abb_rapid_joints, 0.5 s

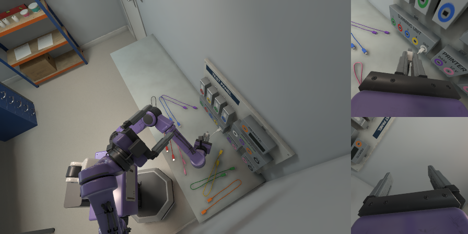R joints 157 1 104 32 89 82 -148, 407 61 785, 71 69 -16, -43 60 68, 94. L joints 127 12 48 88 39 121 83, 597 212 187, 38 77 -51, 90 -44 0, 15. Torso joints 690. Base. Camera 484 -160 1235, -5 46 -89, 99 -11 -12
T_ROB_R: MoveAbsJ [157.1,1.0,104.2,31.7,89.4,81.7,-147.7], vmax, fine, tool0;
T_ROB_R: g_MoveTo 94.0;
T_ROB_L: MoveAbsJ [127.2,12.5,48.4,88.4,38.8,121.2,82.9], vmax, fine, tool0;
T_ROB_L: g_MoveTo 14.7;
Set_torso [690.2];
Set_base [0.0,0.0,0.0];

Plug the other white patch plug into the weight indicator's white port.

T_ROB_R: MoveAbsJ [157.1,0.9,104.2,31.5,89.4,81.8,-147.8], vmax, fine, tool0;
T_ROB_L: MoveAbsJ [128.3,20.7,59.5,89.0,36.7,94.7,68.7], vmax, fine, tool0;
T_ROB_L: g_MoveTo 0.0;
